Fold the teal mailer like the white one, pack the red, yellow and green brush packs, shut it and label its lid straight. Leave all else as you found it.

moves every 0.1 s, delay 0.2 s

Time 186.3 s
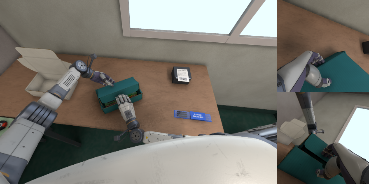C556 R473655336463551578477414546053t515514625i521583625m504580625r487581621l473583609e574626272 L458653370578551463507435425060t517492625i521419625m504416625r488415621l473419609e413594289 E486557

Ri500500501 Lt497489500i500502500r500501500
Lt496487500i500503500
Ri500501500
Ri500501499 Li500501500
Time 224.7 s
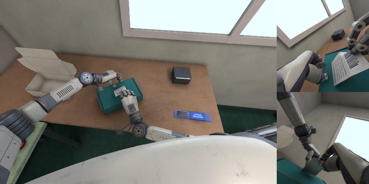C556 R477638342459534585485406531000t513543623i519552625m504555625r488548620l473550609e577626269 L467651370533593514434534433023t515472625i521435625m504434625r488434621l473432609e398591280 E486557

R496498505499500505500 L475489487t500497499e478491485
R496499507499500505500 L471492485e478493482
R496500508499500504500 L471494485e480495480
R495502512499501503500 L478497487
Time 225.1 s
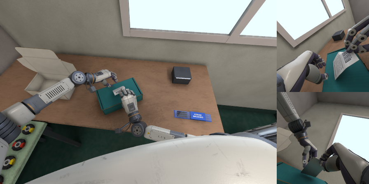C556 R476637343456532584493405532000t513543623i519552625m504555625r488548620l473550609e576626270 L459645366533593515434534433023t515473625i521435625m504434625r488434621l473432609e391588276 E486557

R493504514 L487498491
R494508512 L497500496
R496511509501500499500t508523489i501482492 L505501500
R498512504 L512502503
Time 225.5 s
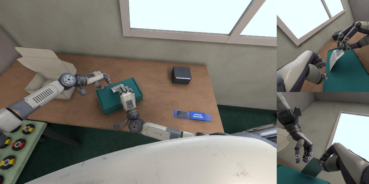C556 R473638348456531584497406533000t513543623i519552625m504555625r488548620l473550609e572627272 L451644361533593515434534433022t515472625i521435625m504434625r488434621l473432609e384586269 E486557

R500512501500500499500 L515503505
R501511498500500498500 L516504506
R501509498 L515503507
R500508498 L516503507
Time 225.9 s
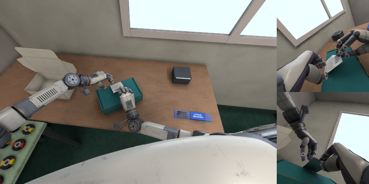C557 R473643350456531585496405532000t514543624i519552626m504554625r488548620l473550609e569627274 L456645362533593514434534433022t515472625i521435625m504434625r488434621l473432609e386587271 E486557

R500507498501500499500 L515504506
R500504499 L510503504
R501502500
hold
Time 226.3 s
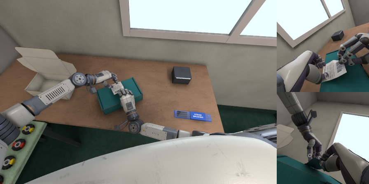C557 R473646349457531585494405531000t514543624i519552626m504554625r488548620l473550609e568627274 L462646365533593514434534433022t515472625i521435625m504434625r488434621l473432609e390588275 E486557

hold
R500500498 L504501501
R501500496 L509502502e504498506
R501501495 L512503503
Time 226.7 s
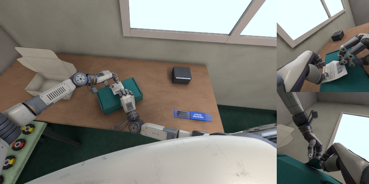C556 R473646349457530585494405531000t514543624i519552626m504554625r488548620l473550609e568627274 L463646365533593514434534433022t515472625i521435625m504434625r488434621l473432609e391588275 E486557

R501501496 L510503503
Rt508523489i501481491m500493497 L508506502
R500500499 L504509501
L502511501
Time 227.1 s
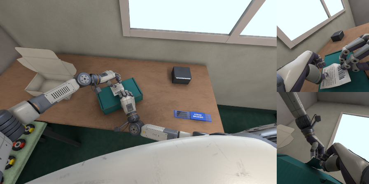C557 R473647347457531585494405531000t514543624i519552626m504554625r488548620l473550609e569627273 L467648367533593514434534433022t515472625i521435625m504434625r488434621l473432609e393588278 E486557

L502510500
L502506500
Lt500501500
hold
